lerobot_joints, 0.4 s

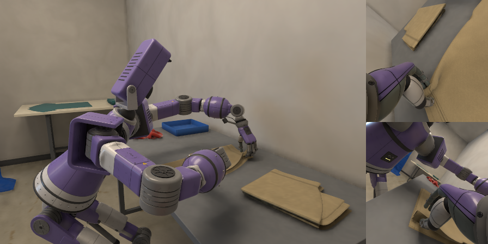R joints 116 51 -88 112 140 -61 -77, 373 -33 835, -20 35 -91, -46 79 41, 30, tips 15 24 124, 21 69 125, 4 69 125, -12 69 122. L joints -43 139 73 62 112 -64 -45, 662 274 834, -2 29 -96, -51 82 26, 30, tips 15 -24 124, 21 -70 125, 4 -70 125, -13 -70 122. Torso joints 263. Base. Camera 383 -943 1273, -3 97 -22, 100 3 -1
{"right_j1.pos": 115.8, "right_j2.pos": 50.8, "right_j3.pos": -88.0, "right_j4.pos": 112.1, "right_j5.pos": 139.9, "right_j6.pos": -61.0, "right_j7.pos": -76.7, "right_grip.pos": 31, "right_thumb_x.pos": 15.3, "right_thumb_y.pos": 24.5, "right_thumb_z.pos": 124.5, "right_index_x.pos": 20.7, "right_index_y.pos": 69.3, "right_index_z.pos": 125.4, "right_middle_x.pos": 4.1, "right_middle_y.pos": 69.5, "right_middle_z.pos": 125.3, "right_ring_x.pos": -12.2, "right_ring_y.pos": 69.5, "right_ring_z.pos": 121.9, "left_j1.pos": -42.8, "left_j2.pos": 138.6, "left_j3.pos": 72.5, "left_j4.pos": 62.3, "left_j5.pos": 111.7, "left_j6.pos": -63.6, "left_j7.pos": -45.4, "left_grip.pos": 32, "left_thumb_x.pos": 15.0, "left_thumb_y.pos": -24.3, "left_thumb_z.pos": 124.2, "left_index_x.pos": 21.1, "left_index_y.pos": -69.8, "left_index_z.pos": 125.1, "left_middle_x.pos": 3.8, "left_middle_y.pos": -69.7, "left_middle_z.pos": 125.3, "left_ring_x.pos": -12.8, "left_ring_y.pos": -69.8, "left_ring_z.pos": 121.7, "t1.pos": 262.6, "forward.pos": 0.0, "left.pos": 0.0, "turn_left.pos": 0.0}

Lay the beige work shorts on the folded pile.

{"right_j1.pos": 117.8, "right_j2.pos": 52.2, "right_j3.pos": -88.0, "right_j4.pos": 110.6, "right_j5.pos": 137.8, "right_j6.pos": -64.5, "right_j7.pos": -75.6, "right_grip.pos": 58, "right_thumb_x.pos": 15.2, "right_thumb_y.pos": 9.7, "right_thumb_z.pos": 124.5, "right_index_x.pos": 20.7, "right_index_y.pos": 84.2, "right_index_z.pos": 125.4, "right_middle_x.pos": 4.1, "right_middle_y.pos": 84.3, "right_middle_z.pos": 125.4, "right_ring_x.pos": -12.2, "right_ring_y.pos": 83.6, "right_ring_z.pos": 122.0, "left_j1.pos": -43.5, "left_j2.pos": 138.6, "left_j3.pos": 73.5, "left_j4.pos": 62.7, "left_j5.pos": 112.7, "left_j6.pos": -61.7, "left_j7.pos": -45.3, "left_grip.pos": 59, "left_thumb_x.pos": 14.9, "left_thumb_y.pos": -9.5, "left_thumb_z.pos": 124.2, "left_index_x.pos": 21.2, "left_index_y.pos": -84.8, "left_index_z.pos": 125.1, "left_middle_x.pos": 3.8, "left_middle_y.pos": -84.6, "left_middle_z.pos": 125.3, "left_ring_x.pos": -12.8, "left_ring_y.pos": -83.8, "left_ring_z.pos": 121.7, "t1.pos": 262.6, "forward.pos": 0.0, "left.pos": 0.1, "turn_left.pos": 0.0}
